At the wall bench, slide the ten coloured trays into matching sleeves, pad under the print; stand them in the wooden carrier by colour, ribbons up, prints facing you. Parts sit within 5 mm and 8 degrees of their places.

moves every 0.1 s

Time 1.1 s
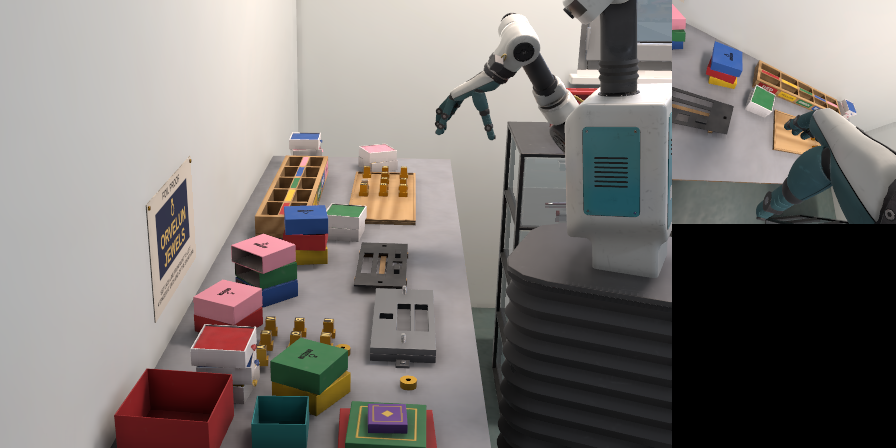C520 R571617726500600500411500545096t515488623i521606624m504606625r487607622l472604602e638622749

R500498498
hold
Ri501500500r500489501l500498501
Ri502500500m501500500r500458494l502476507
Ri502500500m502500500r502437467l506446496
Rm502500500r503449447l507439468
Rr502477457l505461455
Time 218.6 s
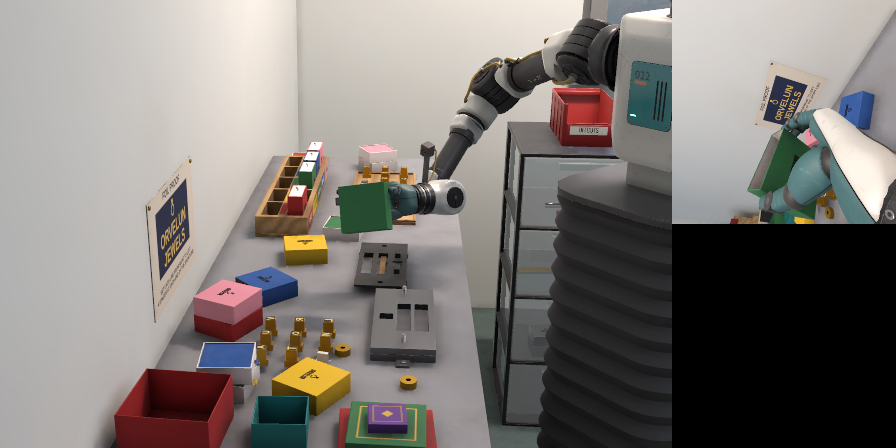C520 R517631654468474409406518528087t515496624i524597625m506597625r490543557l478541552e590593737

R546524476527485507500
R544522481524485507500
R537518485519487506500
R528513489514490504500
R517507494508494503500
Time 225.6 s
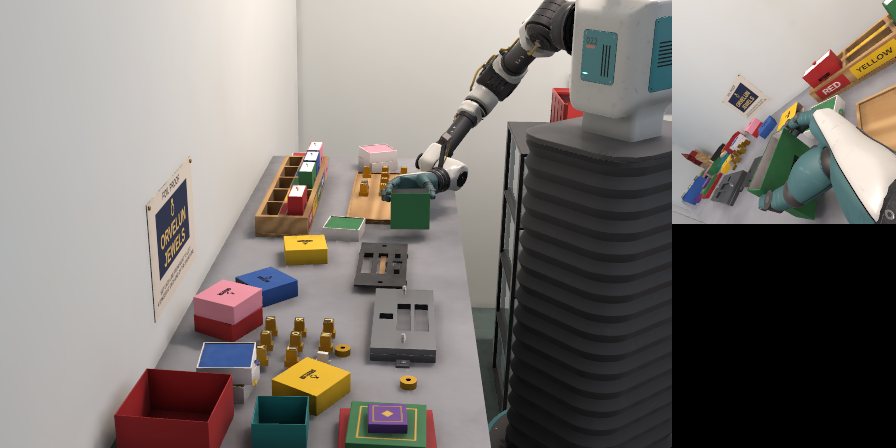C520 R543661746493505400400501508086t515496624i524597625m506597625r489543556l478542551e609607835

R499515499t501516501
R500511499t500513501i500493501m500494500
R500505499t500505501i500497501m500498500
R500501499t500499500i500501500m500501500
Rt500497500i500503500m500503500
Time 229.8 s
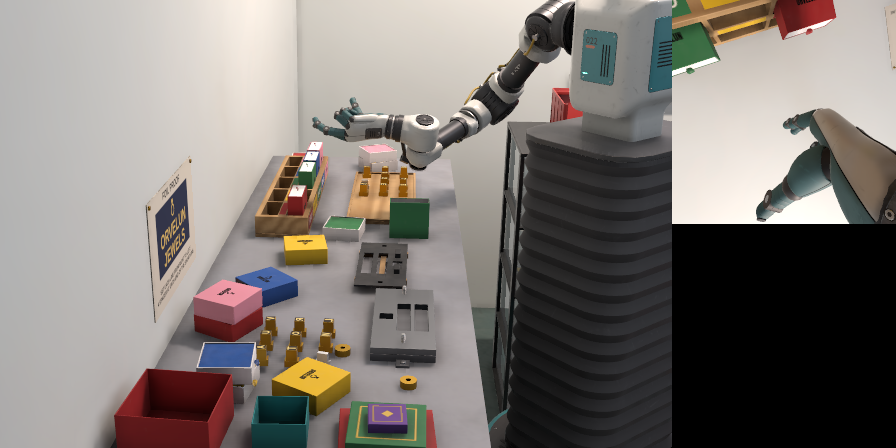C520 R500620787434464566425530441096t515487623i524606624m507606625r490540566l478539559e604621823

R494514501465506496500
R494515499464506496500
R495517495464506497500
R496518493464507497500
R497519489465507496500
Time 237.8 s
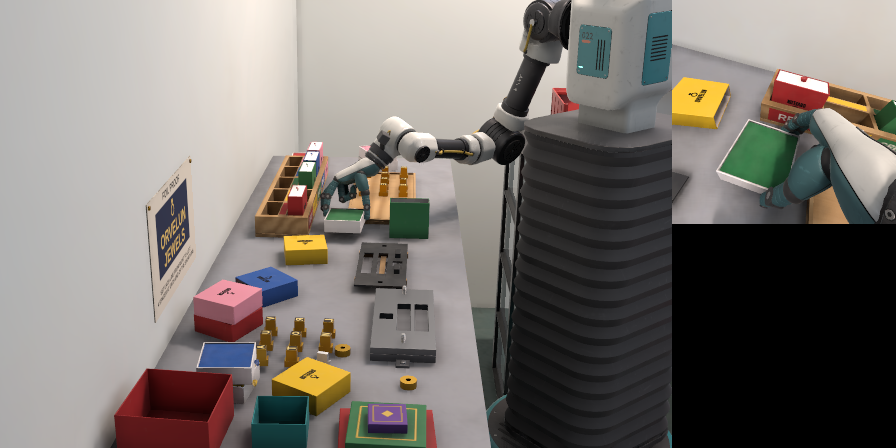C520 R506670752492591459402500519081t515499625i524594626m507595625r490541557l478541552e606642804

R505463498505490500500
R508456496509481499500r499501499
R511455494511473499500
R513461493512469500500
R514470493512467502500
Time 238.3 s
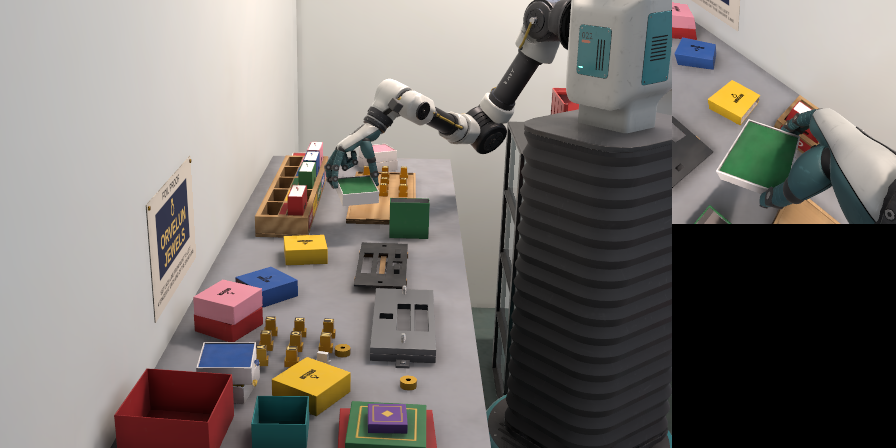C520 R512651751505597475402500478081t515499625i524594626m507595625r490542556l478541551e595636811

R514475493511467503500
R514478493509467504500
R515482493508467504500
R515484494508466505500
R515485494506466506500
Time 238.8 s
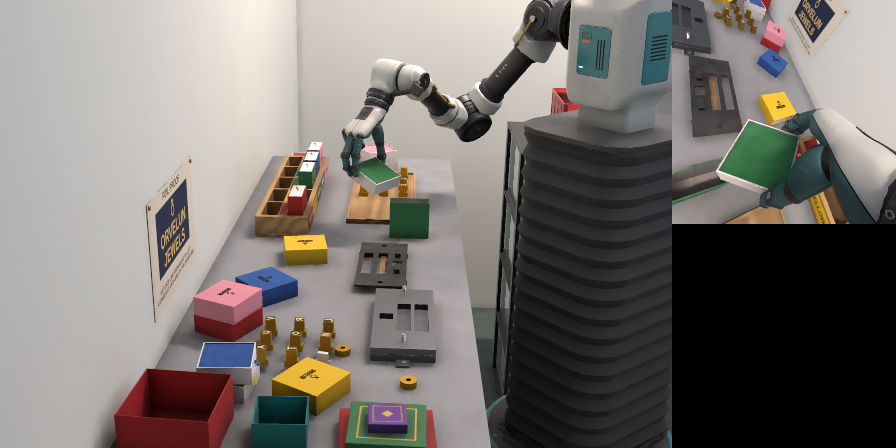C520 R519642749506600496432501427081t515499625i524594626m507595625r490542556l478541551e586630816

R515487494505466507500
R515488495504466508500
R515490495503466509500
R515491495501466509500
R515492496500467509500
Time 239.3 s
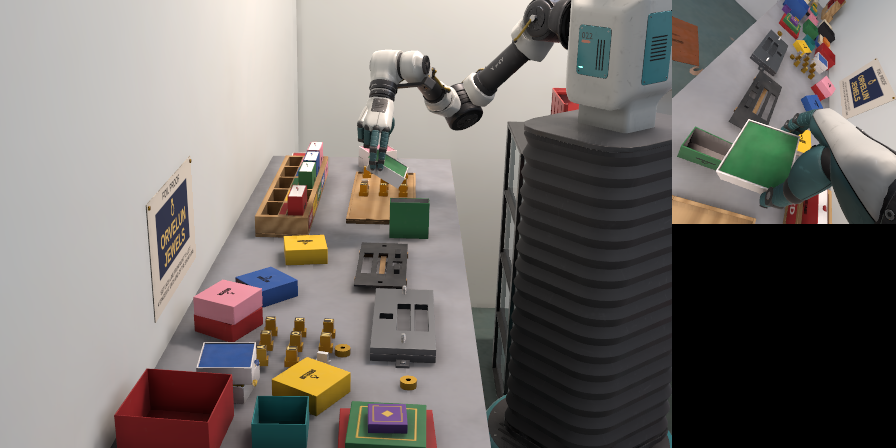C520 R526637746491600501486499401081t515499625i524594626m507595625r490542556l478541551e582623821

R515492496499467510500
R515493496498467510500
R515494497497467511500
R514495498496468511500
R514496498495467511500
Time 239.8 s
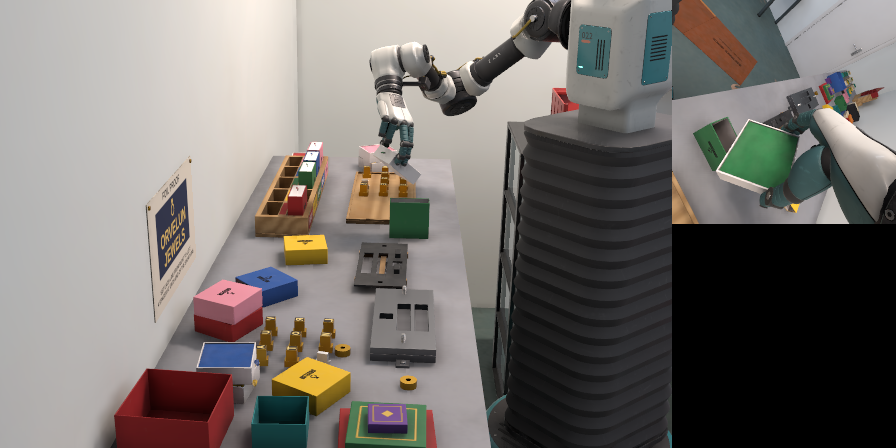C520 R533635745475596486544498410081t515499625i524594626m507595625r490542556l478541551e579616828

R514497498494468511500
R513498498492468512500
R513498498491468512500
R513499498490468512500
R512501498489469512500
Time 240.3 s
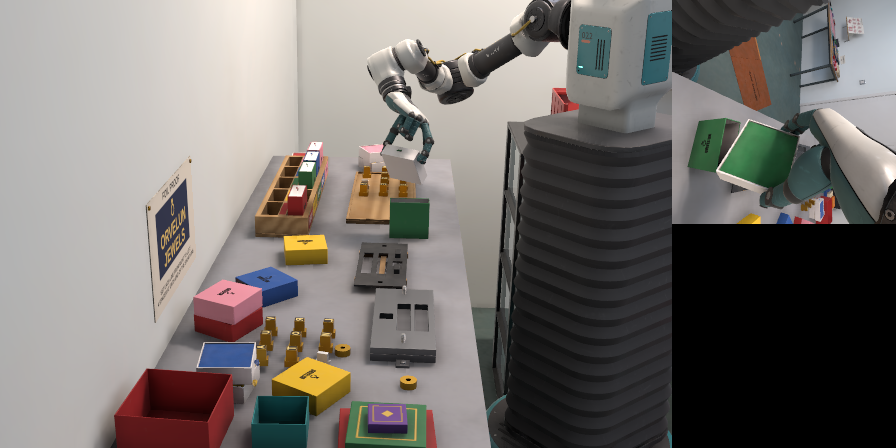C520 R539634743472585456586502448081t515499625i524594626m507595625r490542556l478541551e578610834

R511503499488470511500
R511504499487471511500
R510506498487473510500
R508508498489478508500
R506510498492484506500
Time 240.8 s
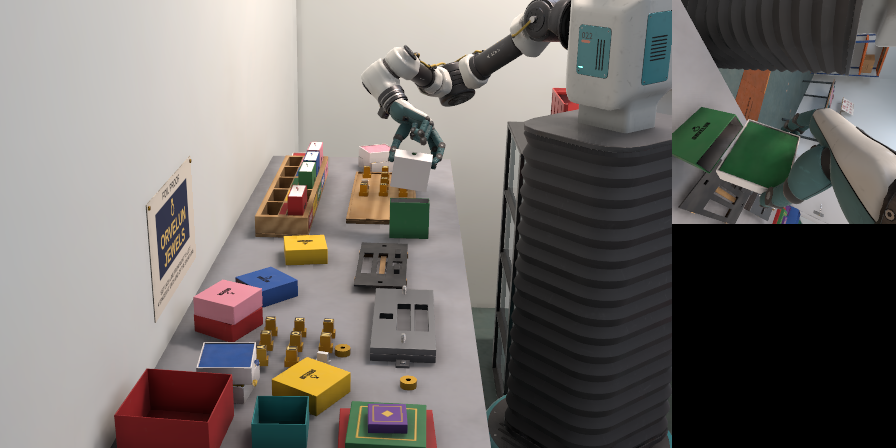C520 R544637742485569429599511490081t515499625i524594626m507595625r490542556l478541551e578611833

R504508499495490504500t501510501r500501499
hold
R501500499500499500500
hold
hold
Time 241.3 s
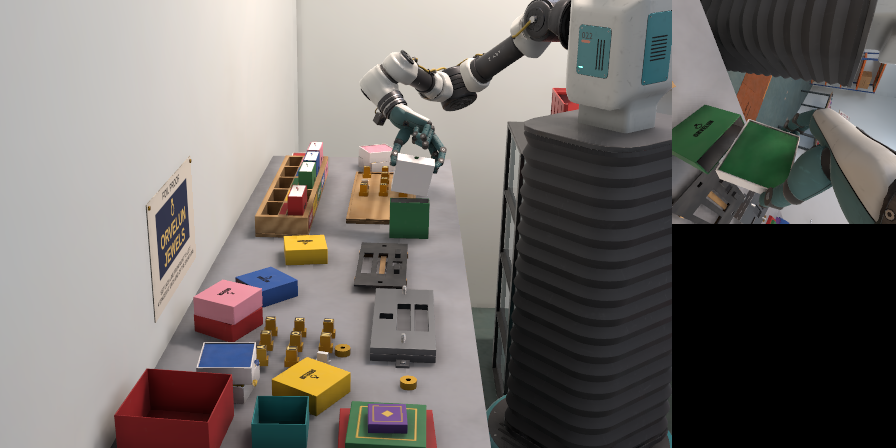C520 R545639741488566426599513496081t515499625i524594626m507595625r490543556l478541551e579613832

R497499499501498498500
R495500498502495497500
R496504498501496497500
R499507498
R501508500
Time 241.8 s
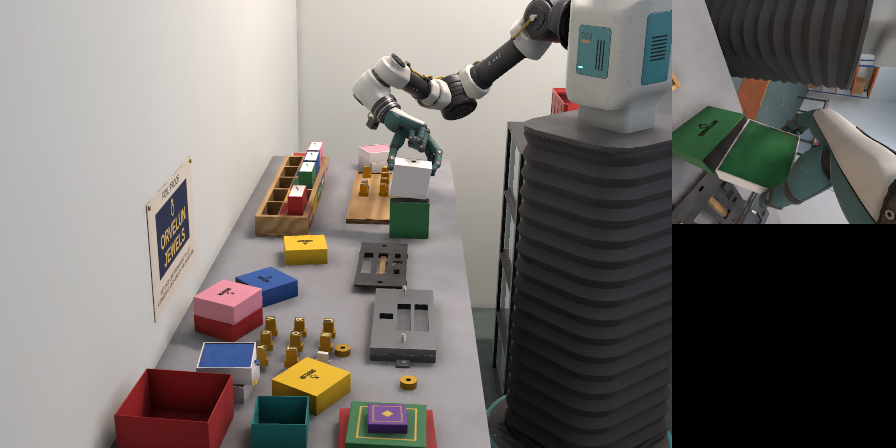C520 R544641741494568426600509501081t515499625i524594626m507595625r490543556l478541551e579618826

R501506500
R501504499
R502501496
R504500494t499511501i499493500m499493500
R504499494
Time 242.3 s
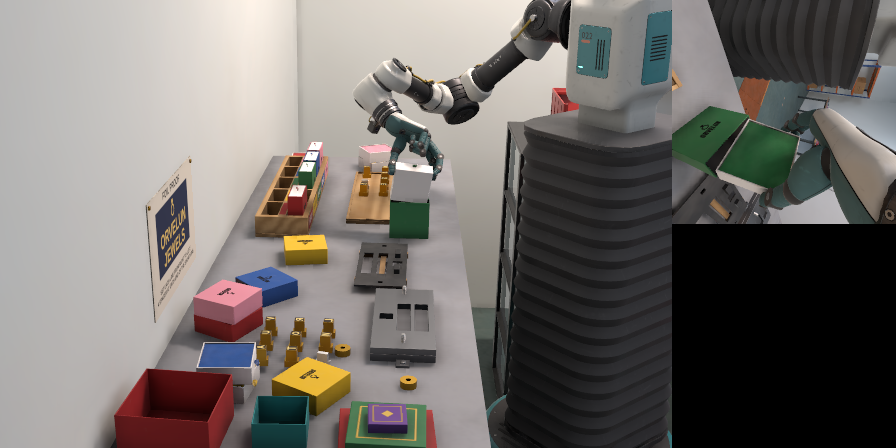C520 R544643740494568427600510501081t515498625i524594626m506594625r490543556l478541551e580620824

R503499497498500500500
R502499499495500500500
R502500503492500500500
R502501505489501500500
R501503506488501499500
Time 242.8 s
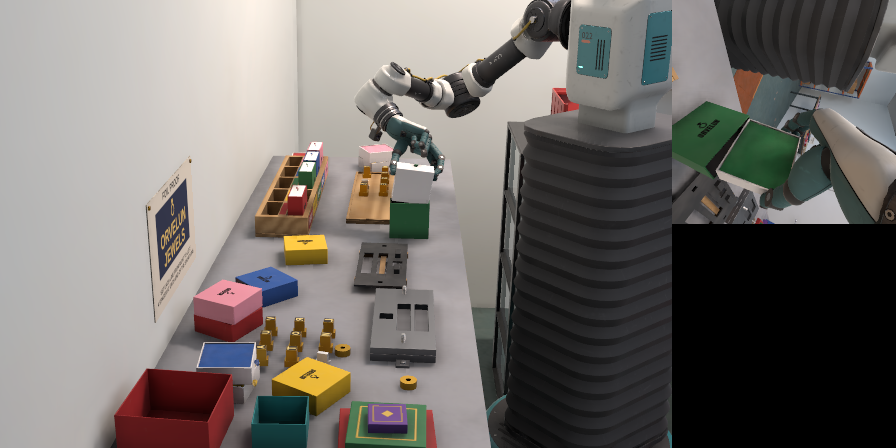C520 R545644741494558419600509499081t514498625i523594625m506594625r490543556l478541551e581617829

R501504506489500498500
R500506505490500498500
R499507504492500497500
R498509505493500495500
R496510505495500494500
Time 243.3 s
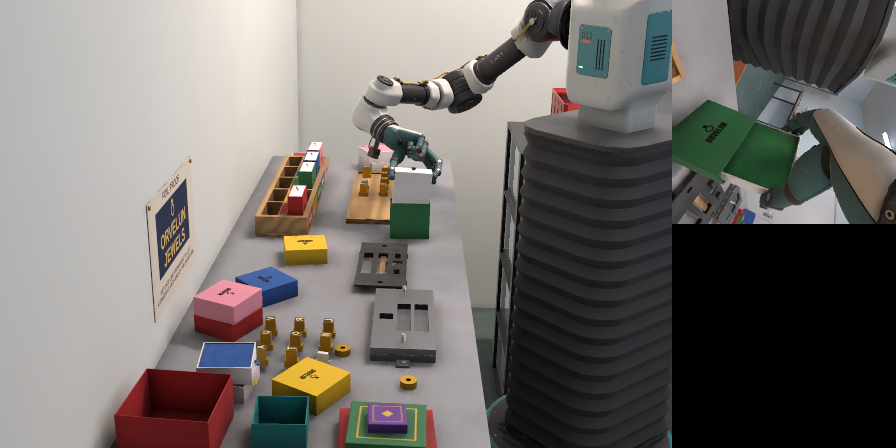C520 R544648744497545411600503498081t514498625i523594625m506594625r490543556l478541551e583615833

R496510505497500494500
R496508503499500496500
R498504501500500498500
hold
hold
hold
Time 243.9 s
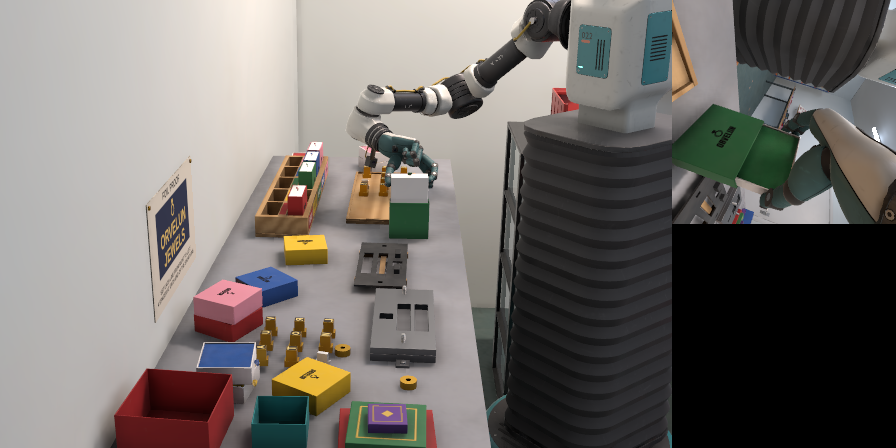C520 R543651745499543410600497498081t514498625i523594625m506594625r490543556l478541551e583618830

R501505500
R501511500
R501514499
R501512499t500509501i500496501m500496501
R501507499t500503500i500499500m500499500
